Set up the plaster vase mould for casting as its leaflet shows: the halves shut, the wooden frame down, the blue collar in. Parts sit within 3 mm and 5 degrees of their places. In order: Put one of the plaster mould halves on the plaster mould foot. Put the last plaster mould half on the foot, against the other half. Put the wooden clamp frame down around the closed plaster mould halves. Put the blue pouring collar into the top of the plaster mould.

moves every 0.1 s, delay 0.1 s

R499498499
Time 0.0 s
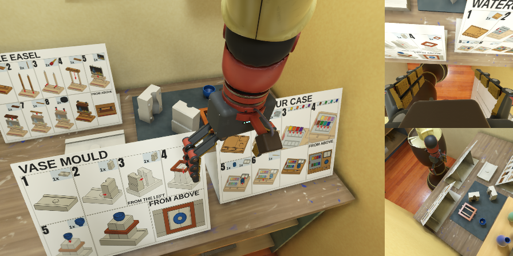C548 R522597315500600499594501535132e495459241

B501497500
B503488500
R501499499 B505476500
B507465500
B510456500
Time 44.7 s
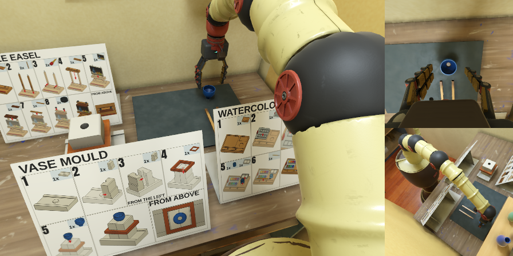C548 R525643446500600500597500526089e534530349

hold
R499507499
R499516499
R499520498
R500517499
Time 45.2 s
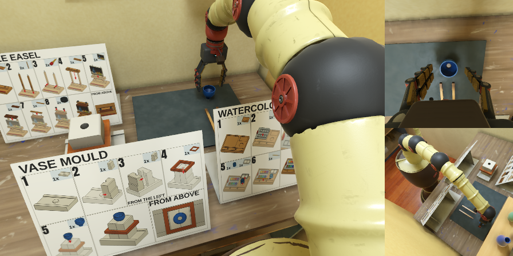C548 R525648446500600500597500526089e534533350

R500513498
R500509498
hold
hold
hold
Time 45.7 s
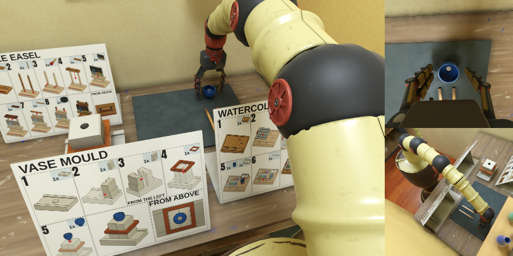C548 R525654446500600500597500526089e534538351

hold
R499498498500500500460
R499498498500500500460
R500498498500500500460
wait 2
R499498499501500500460
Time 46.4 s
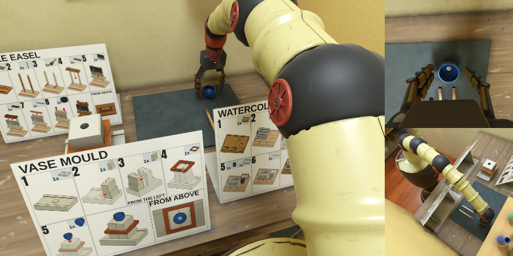C548 R525654446500600500597500526084e534537351

R499498499501500500460
R500498498500500500466
hold
hold
hold
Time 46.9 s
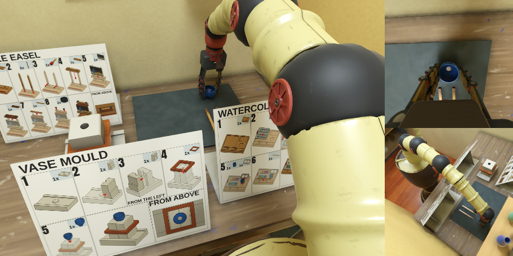C548 R525654446500600500597500526052e534537351

hold
R499496498
R499485498
R498473497
R491462491
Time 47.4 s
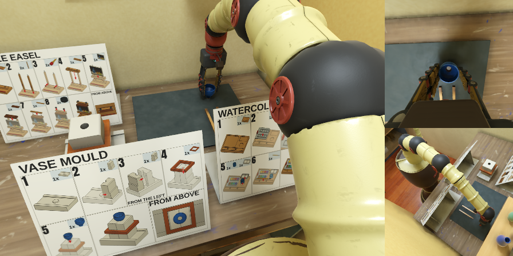C548 R525651446500600500597500526051e534536351

R481460484
R470463477
R463471471
R460478469
R459482469
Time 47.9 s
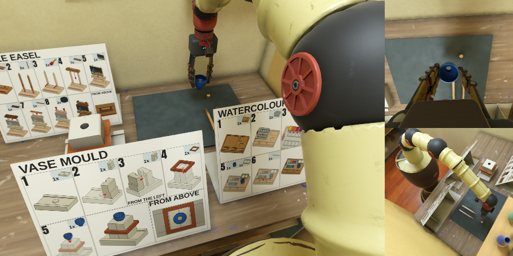C548 R512633435500600501597500526051e528516343

R459484468
R459485468
R459486467
R459487468
R459488468
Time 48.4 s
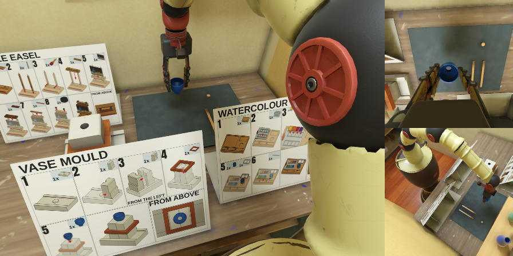C548 R490626418500600501597500526051e517502332

R459488468
R459487468
R460487468
R460488468
R460488468
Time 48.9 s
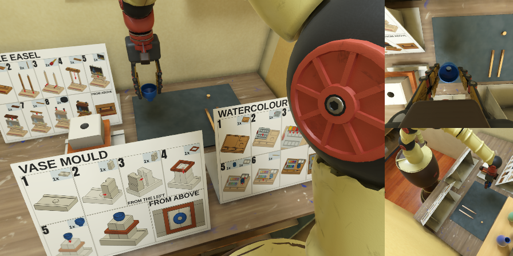C548 R467620400500600501597499526051e507493321

R460487468
R461487468
R460488468
R460489468
R460491469
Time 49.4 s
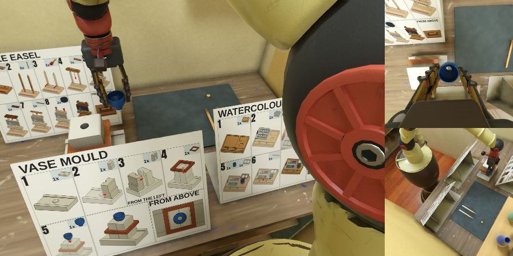C548 R445615383501600501597499526051e498488310

R461492470
R466495473
R472498477
R481503483
R489506489
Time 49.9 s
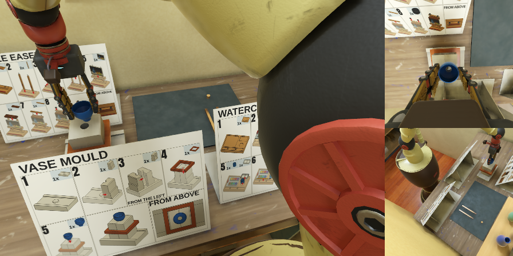C548 R426613368501600501597499526051e489487302

R496505495
hold
hold
hold
hold
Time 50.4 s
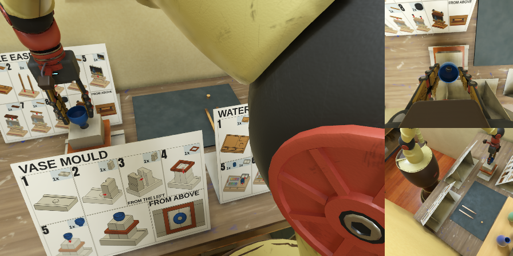C548 R424615366500600500597500526051e487489302

hold
R502498500
R503498500
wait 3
R501499499
R501501500
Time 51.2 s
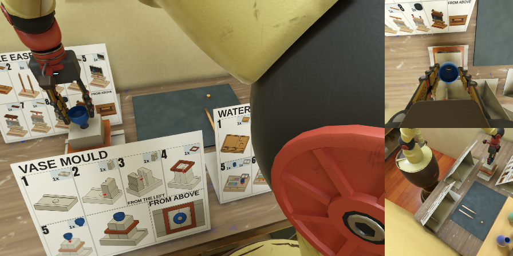C548 R425615367500600500597500526051e487488302

R502503500
R502504499
R502503499
R501503499
R501503499
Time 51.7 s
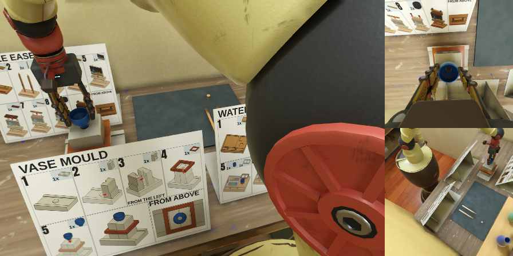C548 R425617367500600500597500526051e486490302

R502504499
R502504499
R502504499
R501503499
R501503500
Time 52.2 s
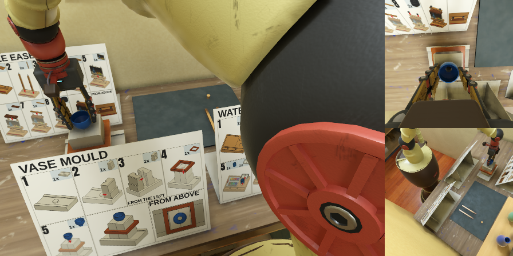C548 R425621367500600500597500526051e486491303

R501502499
R502501499
hold
hold
R502500499500500500523
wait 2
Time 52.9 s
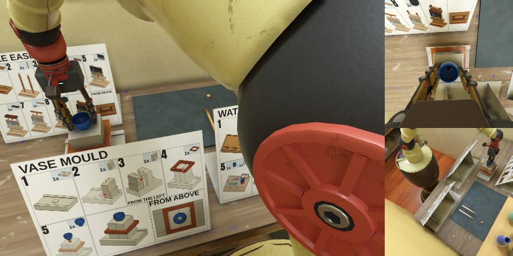C548 R425622367500600500597500526051e485492304

hold
hold
hold
R501497499
hold
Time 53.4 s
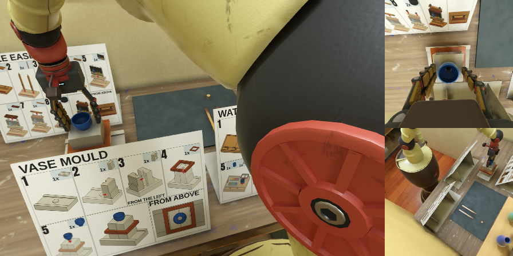C548 R425622367500600500597500526075e485492304

R501495499
R501486499
R502474499500500500526
R505462496
R508458492
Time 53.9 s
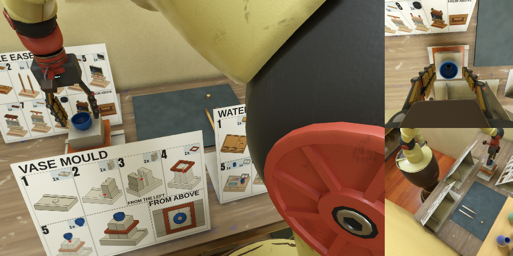C548 R425615366500600500597500526074e487489302

R511462489
R512470487
R511479488
R509486491
R506493495
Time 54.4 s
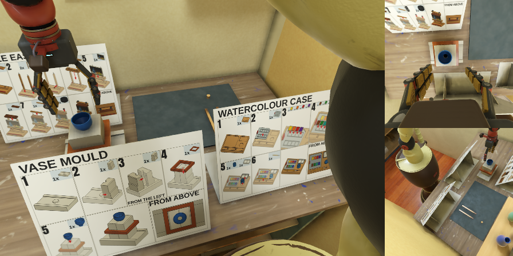C548 R430599361500600501597500526096e494478295

hold
hold
R501498499
hold
hold
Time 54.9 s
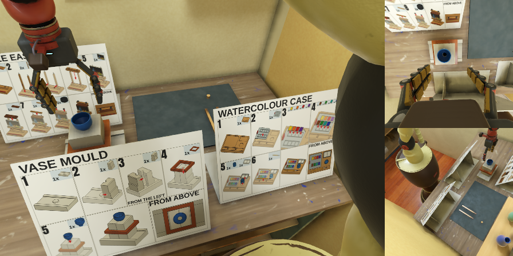C548 R431599360500600500597500526100e495477294

hold
hold
hold
hold
hold
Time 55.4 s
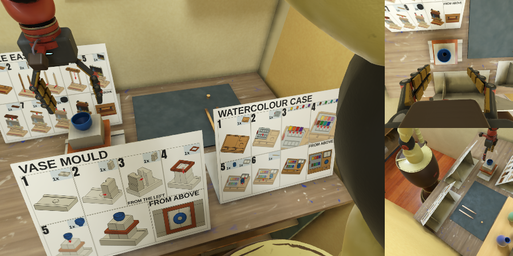C548 R431599360500600500597500526100e495477294

hold
hold
hold
hold
hold
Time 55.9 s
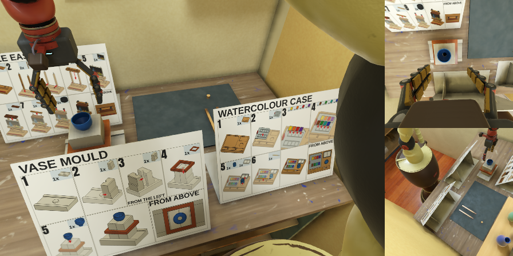C548 R431599360500600500597500526100e495477294

done
